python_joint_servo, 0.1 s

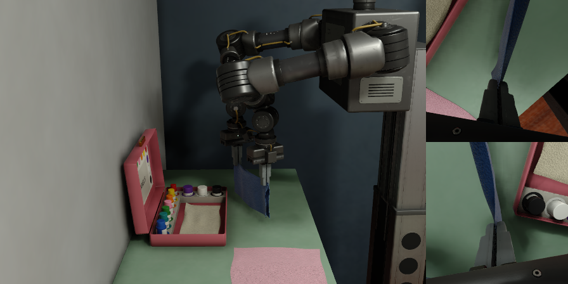R joints 84 24 -118 112 -63 -16 63, 419 -177 141, -1 0 -100, 92 39 0, 2. L joints 79 -2 -114 110 -72 -18 136, 341 19 142, 0 0 -100, -92 -40 0, 2. Torso joints 939. Camera 513 1450 723, -1 -96 -30, -100 1 -2
right.servo_j([1.467, 0.416, -2.059, 1.952, -1.099, -0.272, 1.092])
right.gripper.move(0.002)
left.servo_j([1.387, -0.043, -1.984, 1.927, -1.252, -0.313, 2.367])
left.gripper.move(0.002)
torso.move(0.939)

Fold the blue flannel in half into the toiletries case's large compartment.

right.servo_j([1.467, 0.424, -2.060, 1.955, -1.096, -0.274, 1.085])
right.gripper.move(0.000)
left.servo_j([1.386, -0.050, -1.984, 1.920, -1.254, -0.310, 2.369])
left.gripper.move(0.001)
